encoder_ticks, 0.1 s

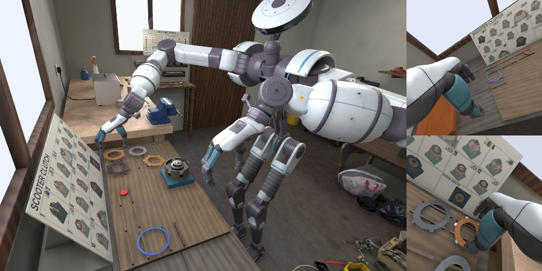R joints 119 54 -124 100 -134 45 -101, 779 -318 73, 0 0 -100, 99 -11 0, 86, tips 22 5 153, 30 111 155, 6 112 154. L joints 93 80 -66 130 61 -72 53, 600 343 284, 0 0 -100, -100 0 0, 86, tips 21 -5 153, 30 -111 154, 5 -111 154. Torso joints 485. Base. Camera 953 734 647, -51 -74 -44, -84 53 8
3405,2659,635,3191,528,2556,894,86,22,5,153,30,111,155,6,112,154,3102,2955,1293,3530,2745,1227,2655,86,21,-5,153,30,-111,154,5,-111,154,485,0,0,2048

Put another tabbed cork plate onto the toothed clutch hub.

3376,2652,641,3179,497,2546,918,86,22,5,153,30,111,155,6,112,154,3102,2956,1293,3531,2745,1228,2655,86,21,-4,153,30,-111,154,5,-111,154,485,0,0,2048
